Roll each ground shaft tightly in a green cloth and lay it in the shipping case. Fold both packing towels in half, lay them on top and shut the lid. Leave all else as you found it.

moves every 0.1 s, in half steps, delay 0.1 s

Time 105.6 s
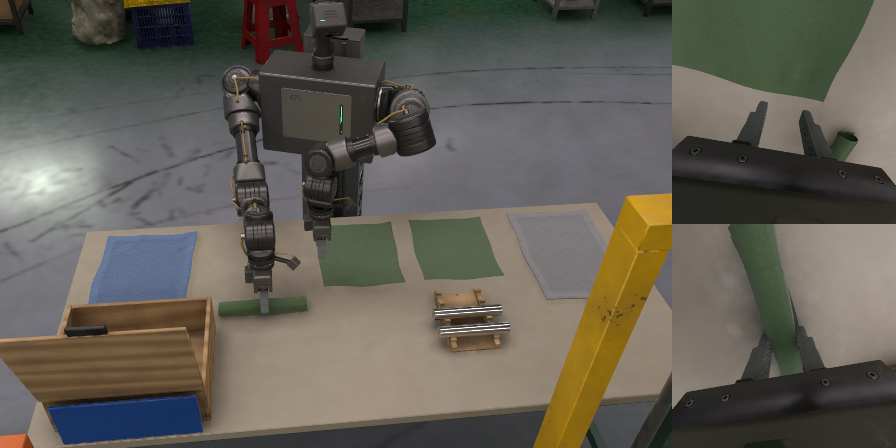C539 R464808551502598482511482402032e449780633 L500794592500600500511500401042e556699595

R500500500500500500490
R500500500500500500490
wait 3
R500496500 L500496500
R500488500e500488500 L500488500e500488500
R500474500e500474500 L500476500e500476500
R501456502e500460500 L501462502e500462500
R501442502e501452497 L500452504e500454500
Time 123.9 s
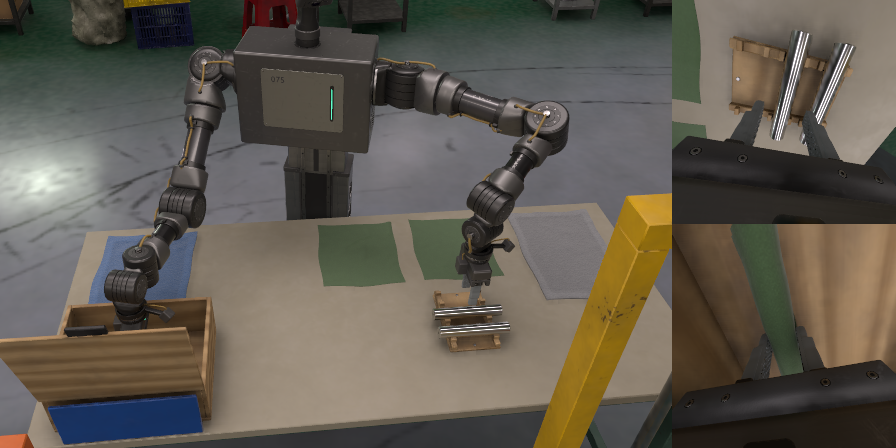C539 R394805508501600495511494401032e411753587 L595787543500600500511500401051e632687581

R501500502
R501502502
R500504500
R500494500
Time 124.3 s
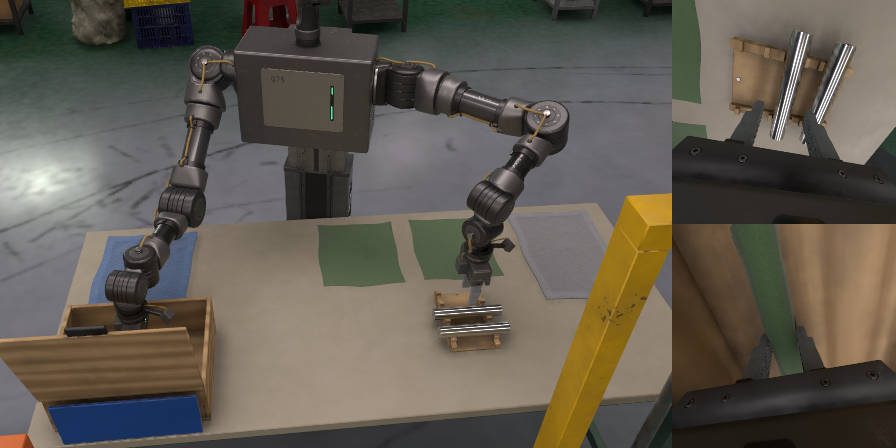C539 R394805508500600495511495401032e410752586 L595787544500600500510500401051e632687581

hold
R500494500
hold
hold
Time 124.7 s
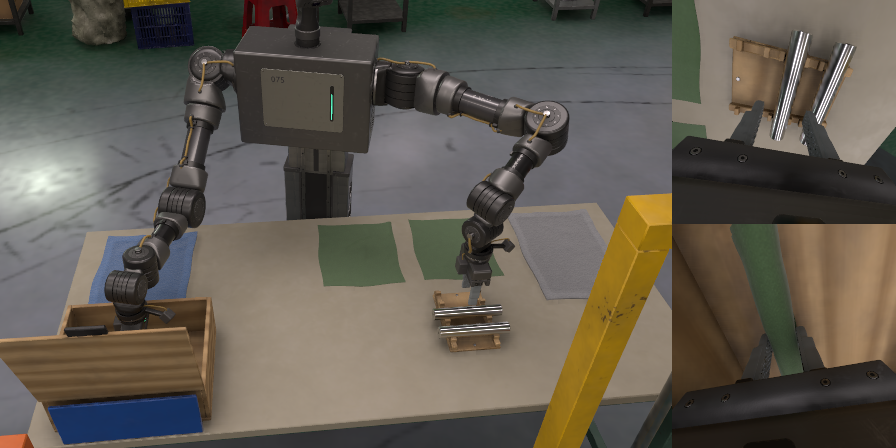C539 R394805507500600495511495401032e410752586 L595787544500600500510500401051e632687581

hold
R502500499500500500510 L501506502
R502500499500500500508 L501512502
L502522499
R501500502500500500504 L501530497
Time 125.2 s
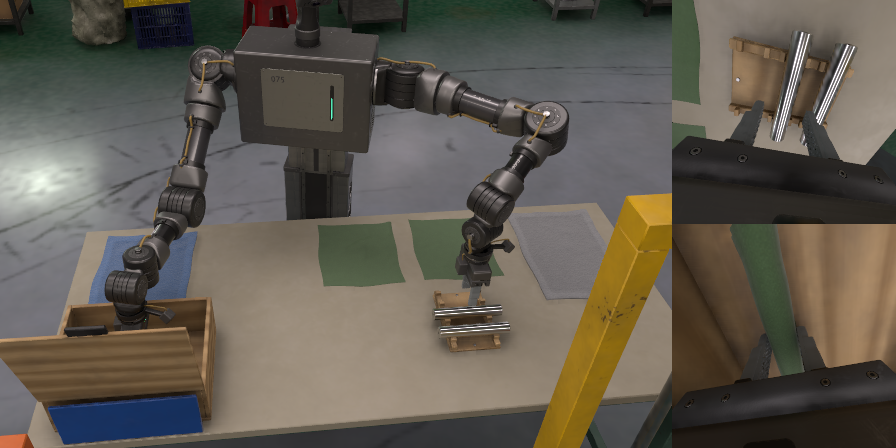C539 R394805507500600495511495401041e410752586 L595788544500600500511500401051e631688581

L501538497
L502542499
R498492501 L502542499
R501482502 L502538499
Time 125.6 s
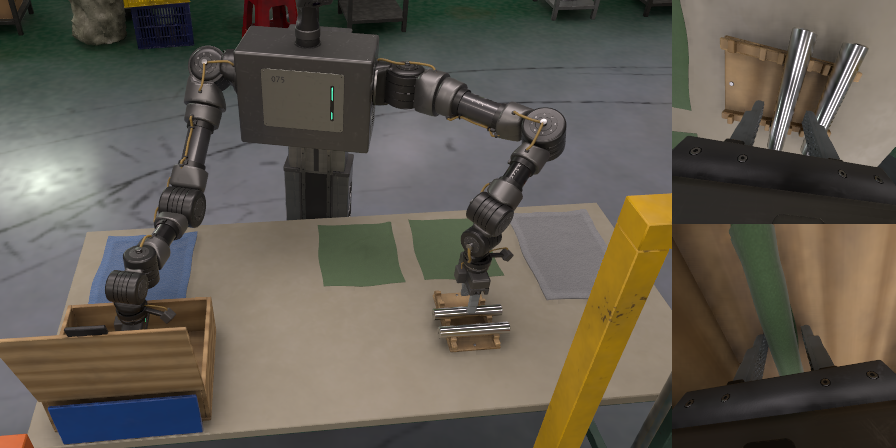C539 R394805507500600495511495401045e410752586 L595795543500600500510500401051e630691579

R500466500 L501532497
R500456500499502498500 L502526499
R500446500496502498500 L500518500
R502440499494500499500 L500512500500500500487e503512505
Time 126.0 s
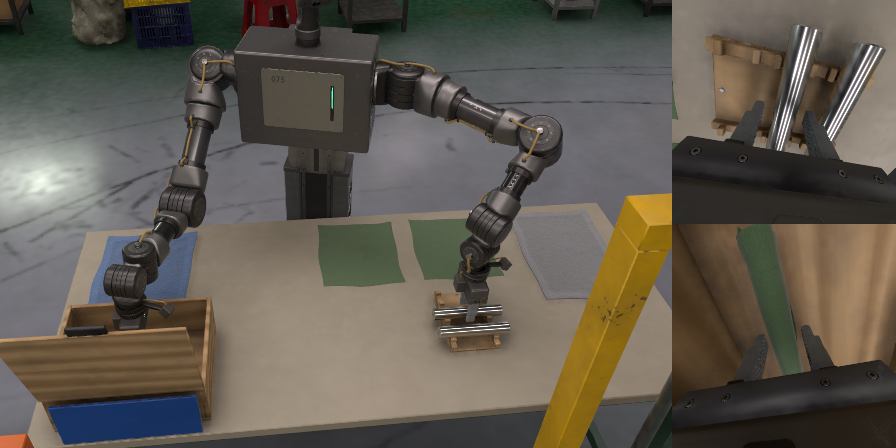C539 R394799507500600495511495401045e411752586 L595802543500600500510500401051e628695578

R504436495490500499500
R505436492487500499500 L501502502500498500460
R506436491485500498500 L500500500500500500460
R505438492485500498500 L499500503500500500470
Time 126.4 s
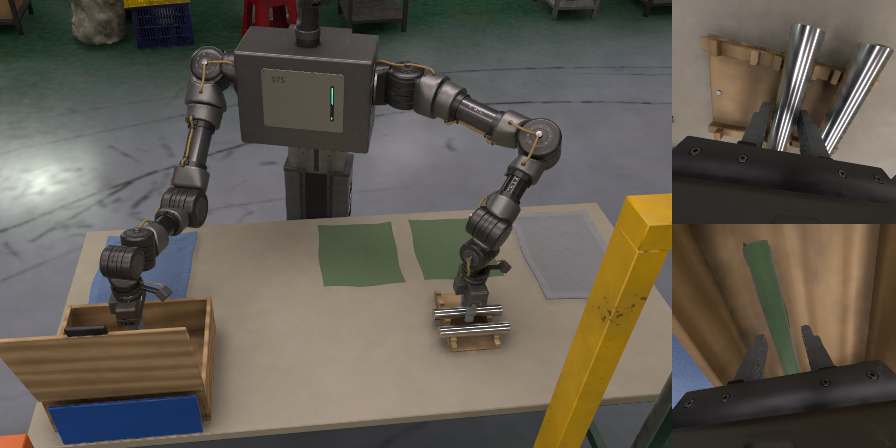C539 R395787506501599488510488401045e412752586 L595804543500600500511500401029e628697578

R503442493487500499500
R504448495489500498500
R504460495490500499500
R503472498493500500500
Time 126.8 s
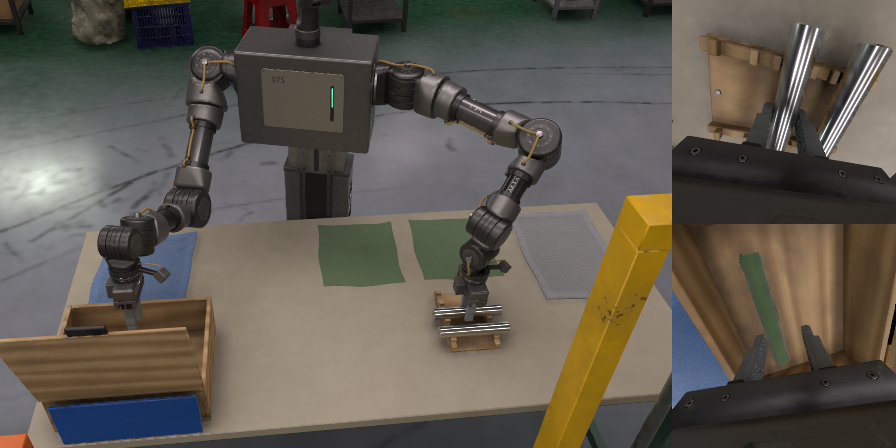C539 R396775505503598479510479403045e414752585 L595804543500600500511500401029e629697578

R502486499
hold
hold
hold
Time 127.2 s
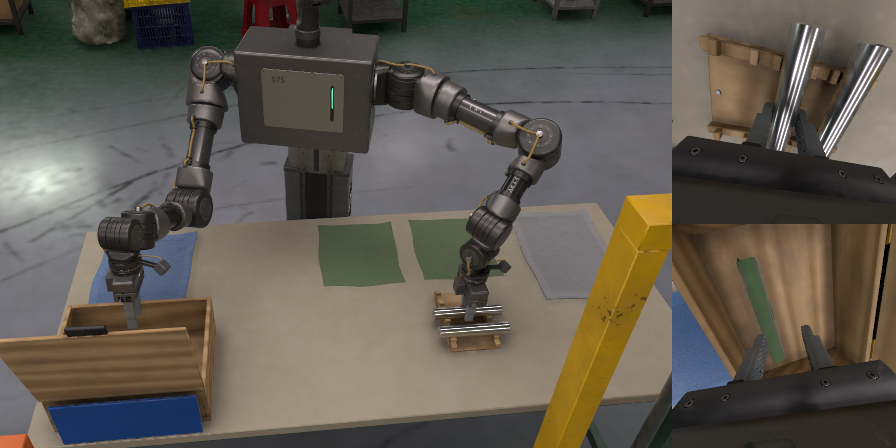C539 R396772505503597476510476404045e415752585 L595804543500600500511500401029e629697578

hold
R498500501
R497502499
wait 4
R499496498498502501500
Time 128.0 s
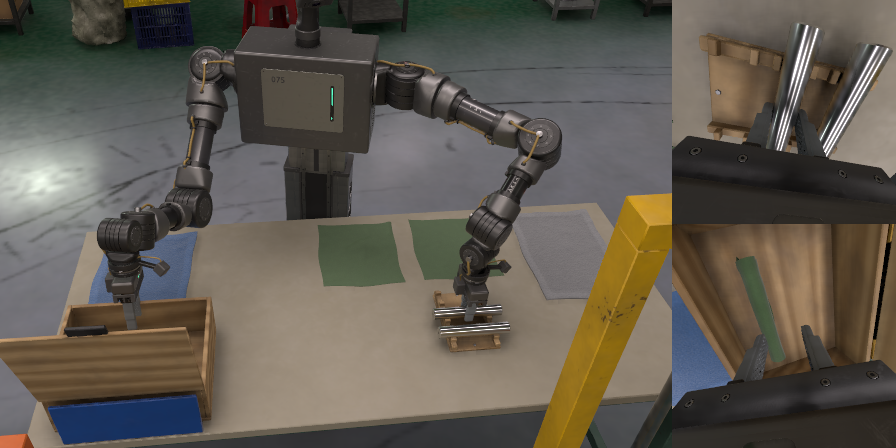C539 R396772504503597476510476404045e415752585 L595804543500600500511500401029e629697578

R500488493496504505500
R503480486495506510500
R508472479493506514500
R510466475490510518500
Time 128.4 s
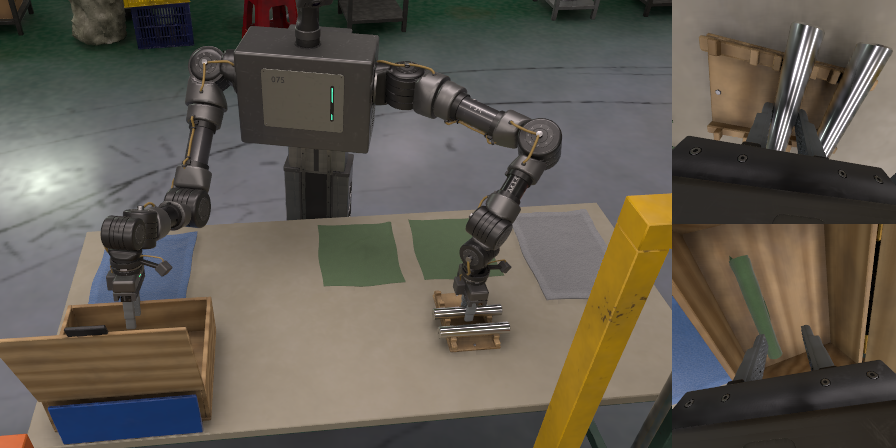C539 R396770502497596473508474404045e414752585 L595804543500600500511500401029e629697578

R514460470487512520500e490486492
R521456465482512521500e491484489
R530454465478512521500e489484490
R535454466475512521500e482484490
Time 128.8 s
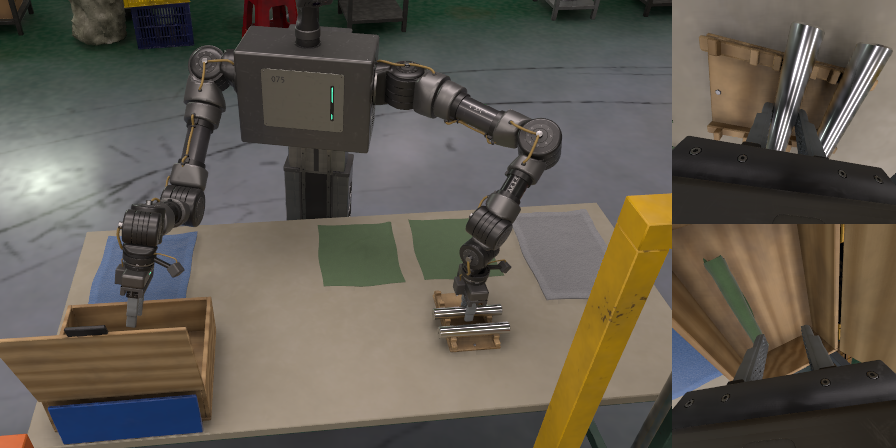C539 R400762496482592465505465406045e411749583 L595804543500600500511500401029e629696578

R541456467472512520500e480482491
R550462470470510517500e479482490
R555468474469506515500e479482490
R559478481470504512500e480482491
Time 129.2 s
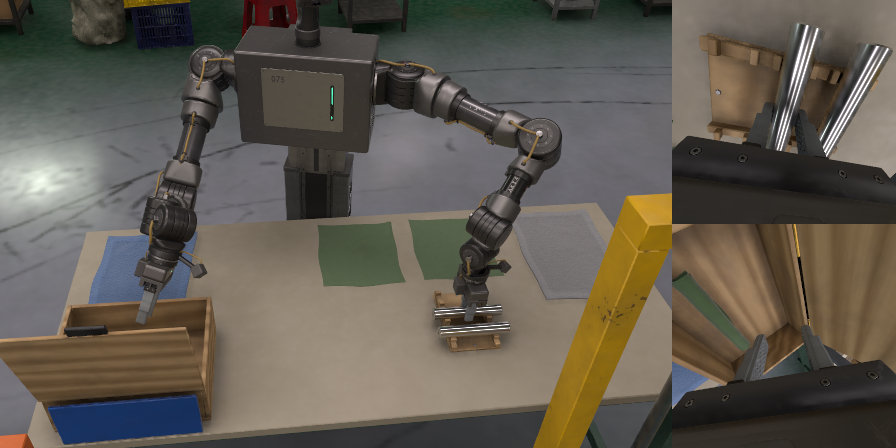C539 R408753490467580450504448414045e407745581 L595804543500600500511500401029e629696578

R559490488472502508500e479482492
R559504496474500504500e480482494
R555516505478498502500e480482494
R548524512481498500500e481484493
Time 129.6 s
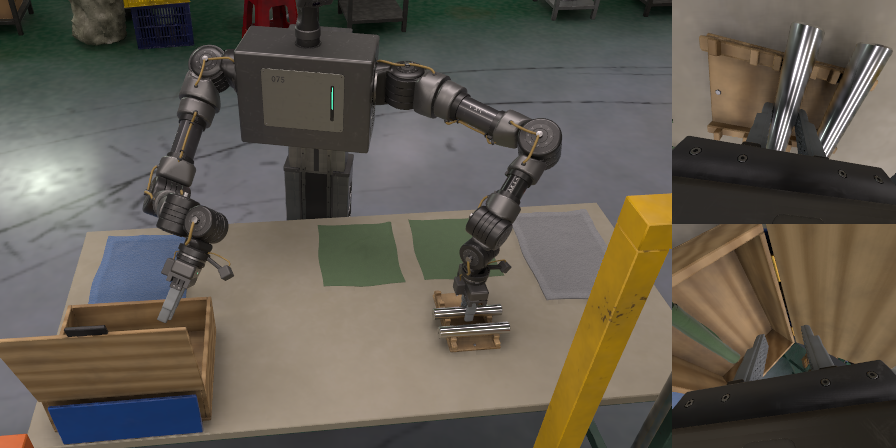C539 R420752488461567436507433426045e403742580 L595804543500600500511500401029e629696578

R540532517485496498500e481484496
R530538521488496496500e479486497
R521542525492498495500e482488497
R513544527495500496500e485488498
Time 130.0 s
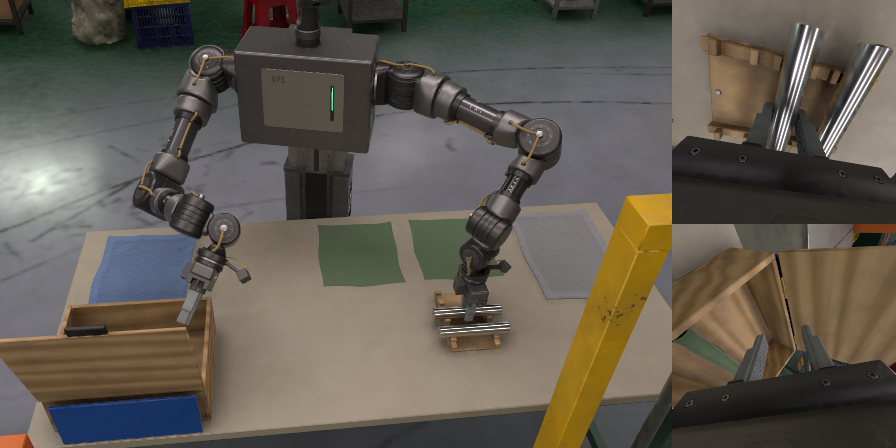C539 R428759491463560429509426433045e399738579 L595804543500600500511500401029e629696578

R507540526498500497500e489490498
R499536524e487492499
R498530520501500497500e490494499
R496524517e493494500
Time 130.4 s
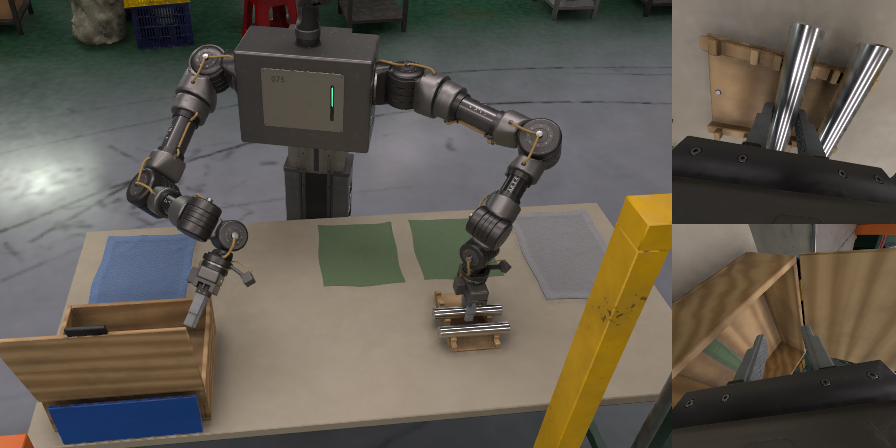C539 R429767497464559428508425435045e396736579 L595804543500600500511500401029e629696578

R496516512e494496499
hold
hold
hold
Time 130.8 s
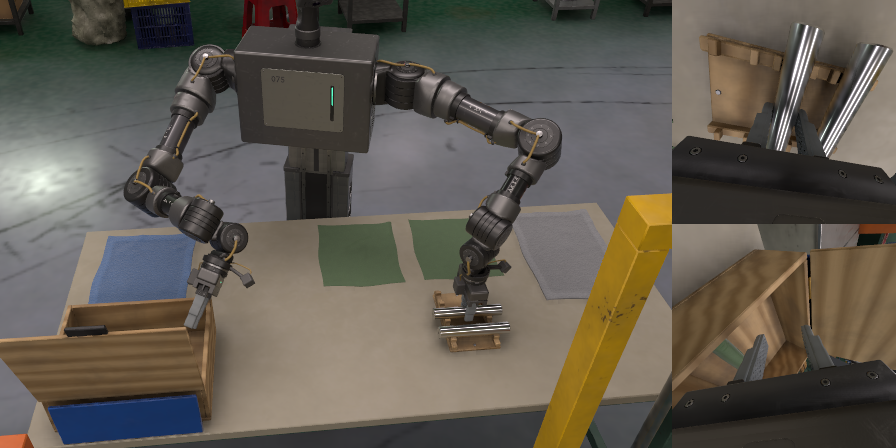C539 R428770498465559428507425435045e394735578 L595804543500600500511500401029e629696578

hold
R507498500499500498500
R526496500498496489500e503490493
R557492499497492481500e504478483
R586488504496486472500e505464478
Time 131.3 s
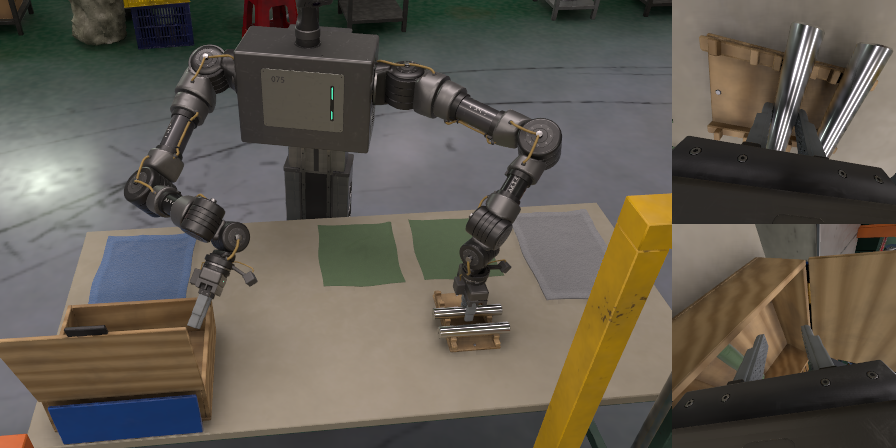C539 R432769498469560427505424435045e395734578 L595804543500600500511500401029e629696578

R614488515499482461500e506452472
R628492532506480454500e506440468
R633502555515480450500e507426467
R624514580529482453500e509418466
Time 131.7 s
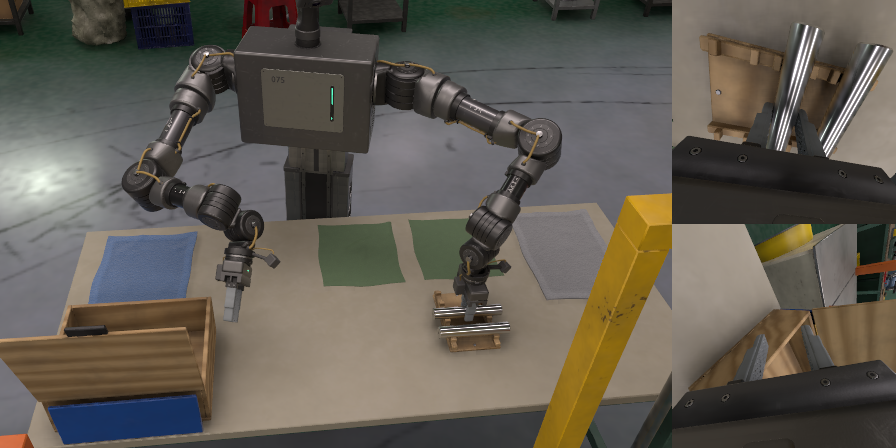C539 R454768502494566425492425434045e396726573 L595804543500600500511500401029e629696578

R604528604541488457500e513412468
R574540626552494467500e512406471
R533550640560502478500e509406477
R493550645565512490500e508406483
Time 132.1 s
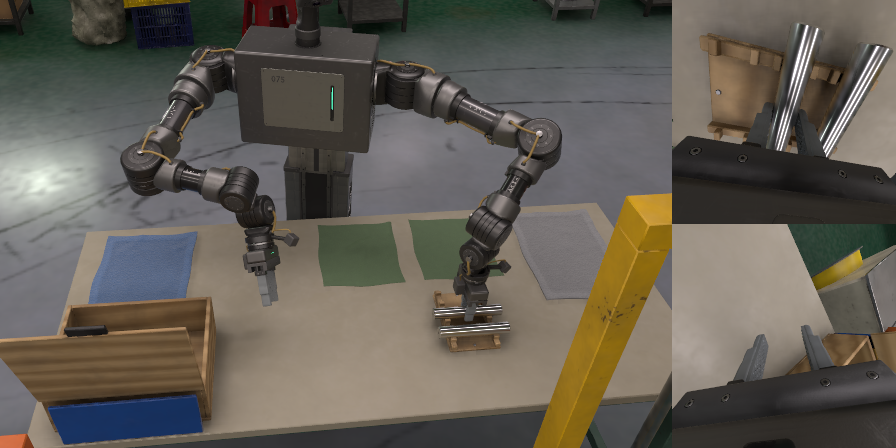C539 R473774524518582446479450416045e399709566 L595804543500600500511500401029e629696578

R460544642565520501500e509410487
R436534631560524512500e509420492
R426524614551526517500e510430496
R427512594542526518500e509440499
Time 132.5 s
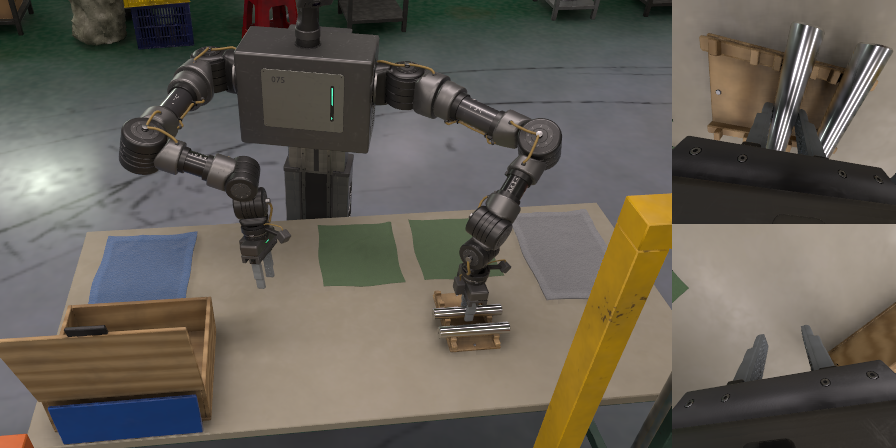C539 R464782550512598481467486407045e400692564 L595804543500600500511500401029e629697578

R440504569532522517500e504454500
R458500546520516513500e507472500 L500500500
R479498523e504482500
R494500509504502502500
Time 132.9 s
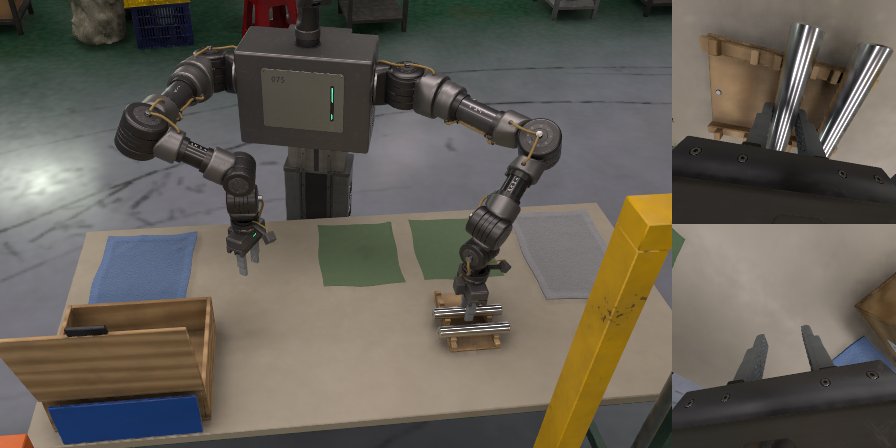C539 R454783563500600499455499411045e401682564 L595804543500600500511500401029e629696578

R500500500
hold
hold
hold
L500490500
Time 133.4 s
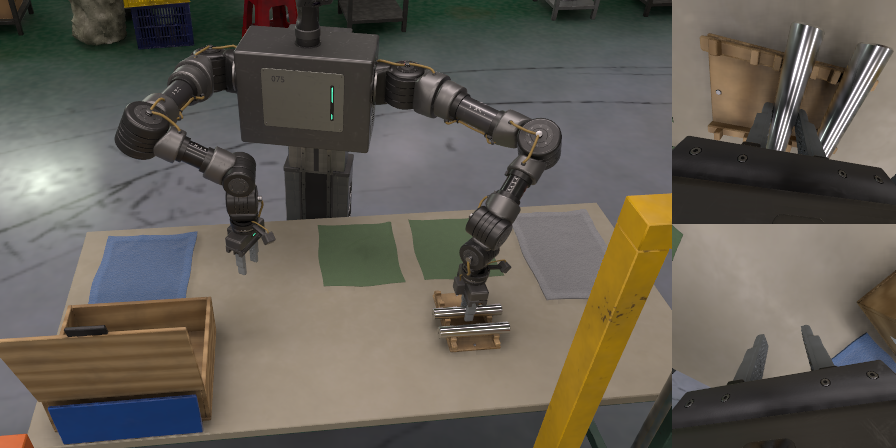C539 R453783563500600500455500411045e402682564 L595804543500600500511500401029e628696578

R498500501 L500478500
L499458498
R495498503 L496442500
R493498504 L480424498499502498500
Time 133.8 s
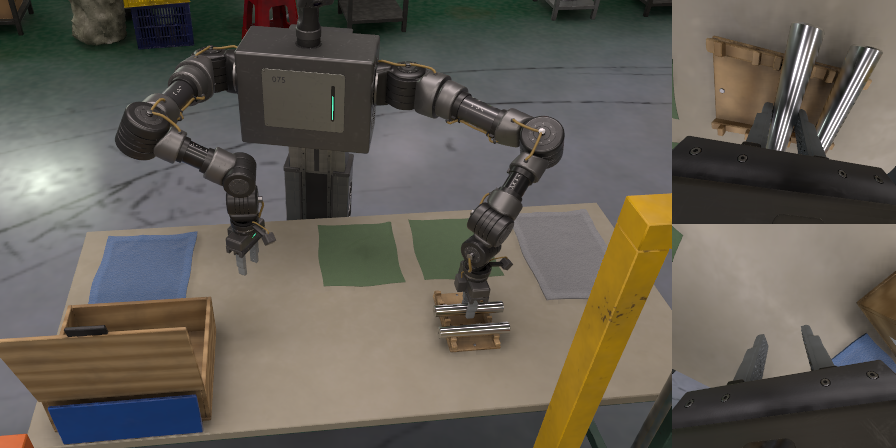C539 R454783563500600500455500411045e401682564 L596800543500600500511500401029e629695579

R492500503500500500497 L460424497500506500500
R492500503 L432446491500510500500
R492502503 L410476489500514500500
R494500502500500500496 L396492486500518500500
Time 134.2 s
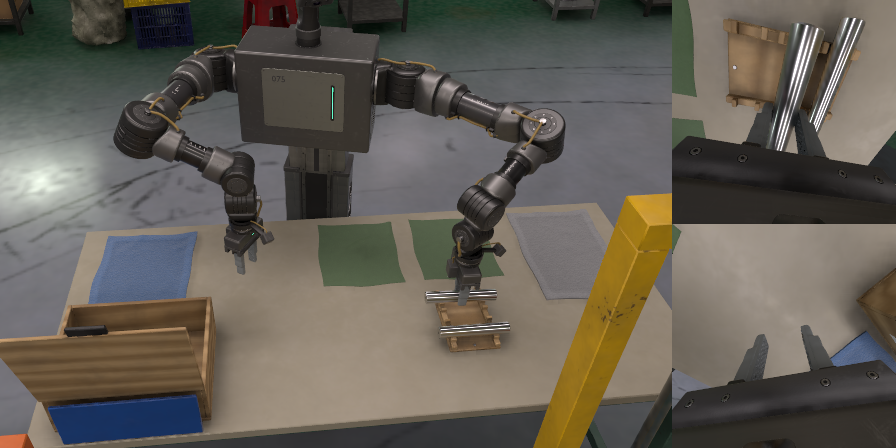C539 R452783563500600500455500411042e401682564 L587788542500600500506500400029e628690577

R492500503500500500497 L394494487500518500500e433498432
R492500503 L393492488498516501500e425498431
R493500504 L396492490498516501500e425500439
R493500504 L395494489498516501500e420504442
